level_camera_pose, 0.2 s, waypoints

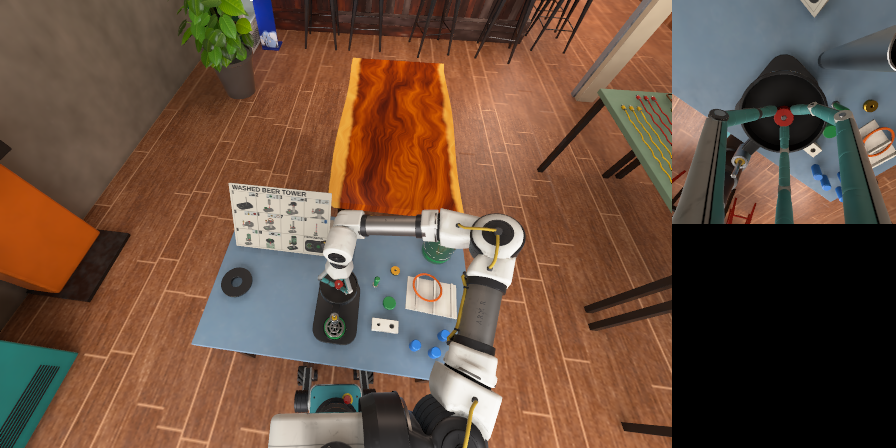R 7 932 331, -1 100 0, 100 1 9, 24, tips 0 -18 198, 16 8 199, -16 10 199. Base. Camera 1116, 0 85 53, 100 0 0
R502733333499600500600501509024t500500500i500500500m500500500 B500500500

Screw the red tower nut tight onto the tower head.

R502733333499600500596501472009t500512496i482492493m515489494
